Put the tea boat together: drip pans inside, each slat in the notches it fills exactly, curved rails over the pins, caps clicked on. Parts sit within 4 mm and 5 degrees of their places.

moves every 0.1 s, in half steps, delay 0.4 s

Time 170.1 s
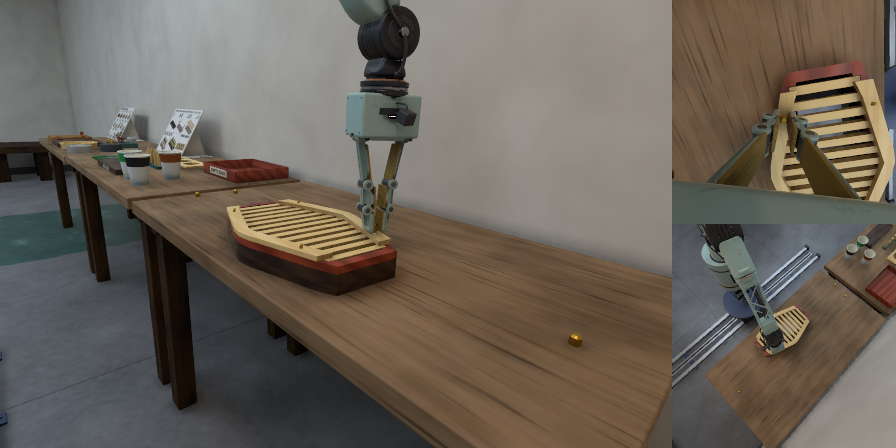C517 R522554436500600500406500466014e450382403

hold
hold
R500504500
R500498500
hold
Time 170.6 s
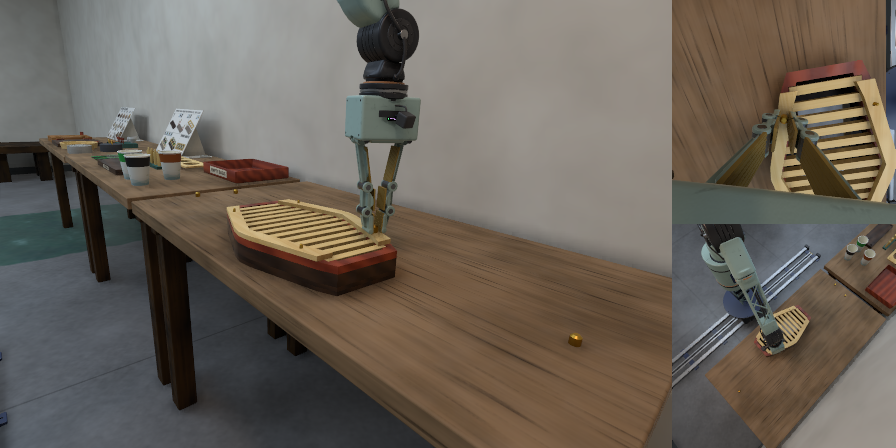C517 R522555436500600500406500466014e451383403

hold
R500498500500500500514
R500498500500500500511
hold
hold
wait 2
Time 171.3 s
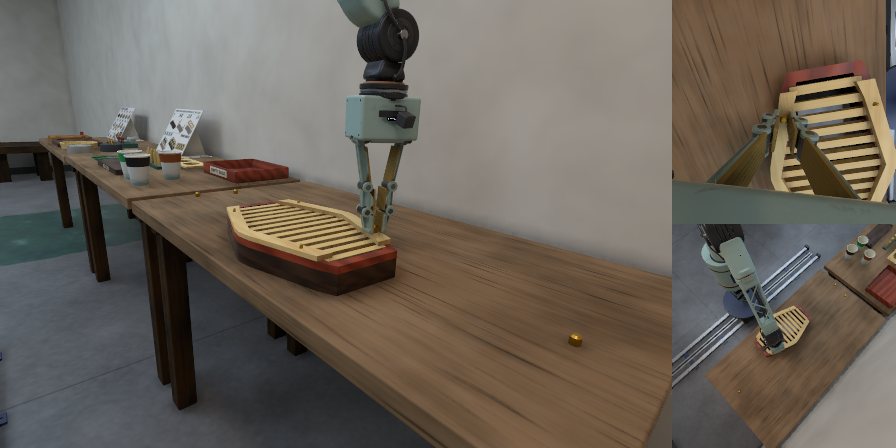C517 R522555436500600500406500466014e451382403

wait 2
R500486500
R504472496
R524466474
R546470452500500500503
R561478435500500502503
R568484426500500500503
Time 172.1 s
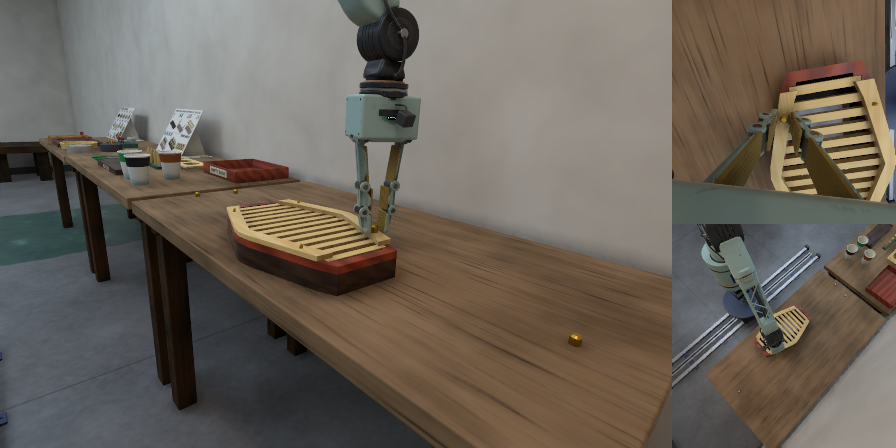C517 R522553436500600500406500466026e450382403

R574494424
R572496422
R572498422
R572500422
R572500424
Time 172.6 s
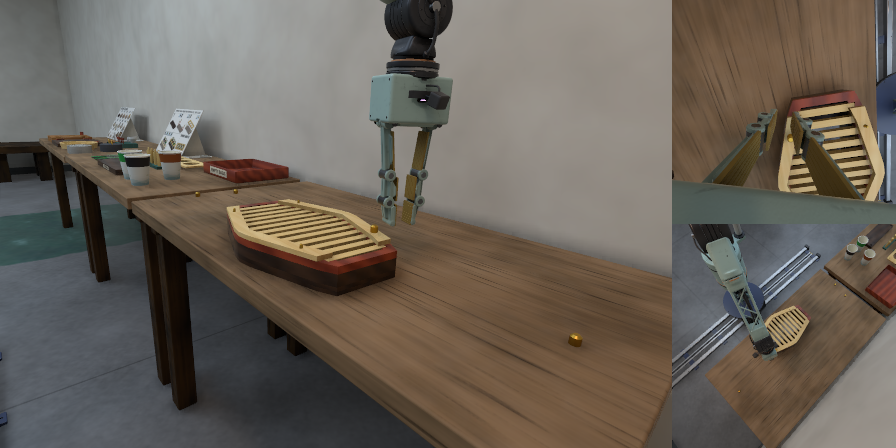C517 R535546423500600500406500466029e454381393

R572504424
R572504424
R572506422
R572510424
R572516424
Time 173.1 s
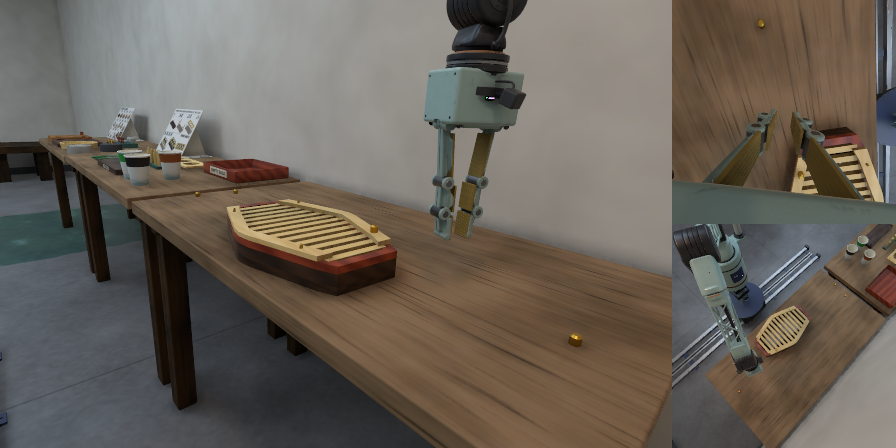C517 R554545402499600501406499466029e464389380

R570524426
R566532430
R555542439
R544548452
R528550472
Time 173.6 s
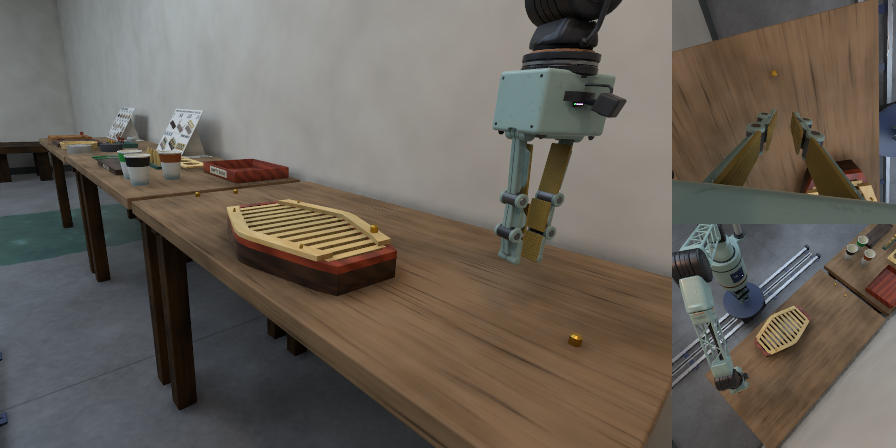C517 R574547381499600501406499466029e474402367

R515546489
R506532498
R500518500
R498510500
hold
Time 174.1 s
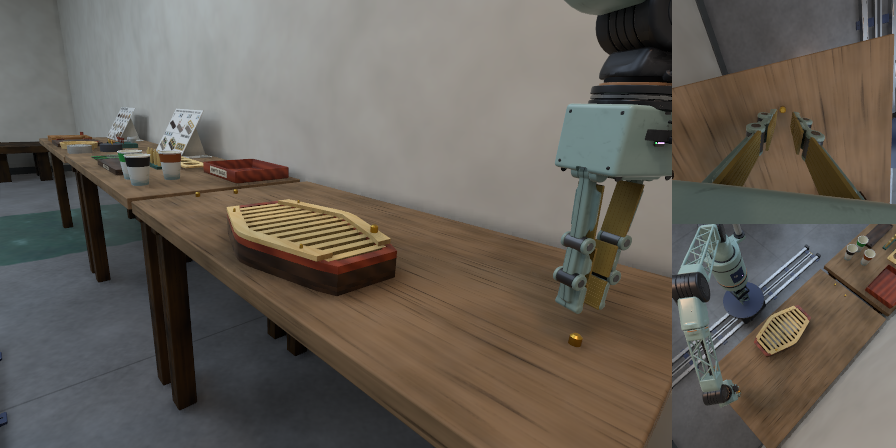C517 R587558366499600501406499466029e483420358

R500500502500500500500
hold
hold
hold
R500514500
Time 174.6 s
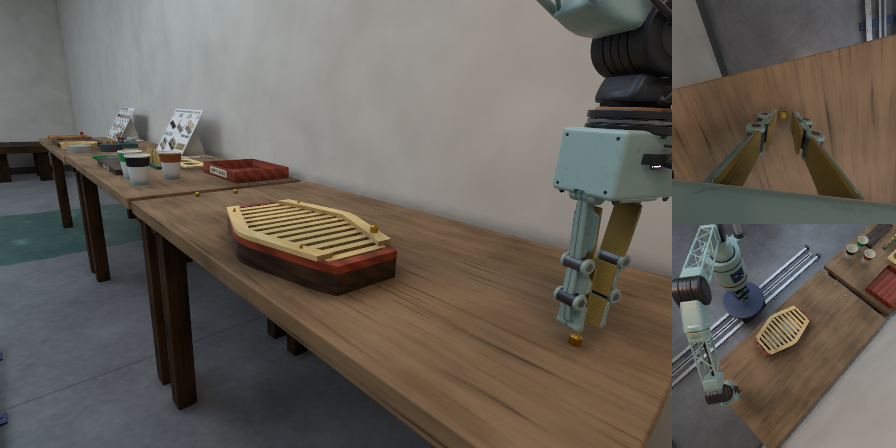C517 R588563366500600500406500466029e484422358

R500526500
R500534500
R500530500
R500522500
R500514500
